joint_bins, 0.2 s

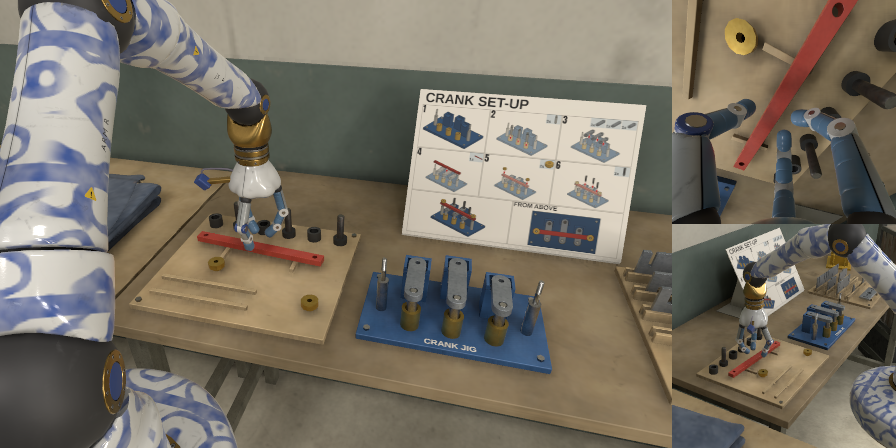R joints -23 43 -25 90 22 53 -6, 572 49 44, -1 0 -100, 100 -7 -1, 36, tips 0 -43 146, 15 9 146, -15 9 147. Torso joints 513. Base. Camera -106 -269 537, 81 20 -54, 24 -97 0

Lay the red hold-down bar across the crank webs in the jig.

130 132 130 129 130 123 127 64 128 128 128 128 128 128 128 128 128 128 128 128 128
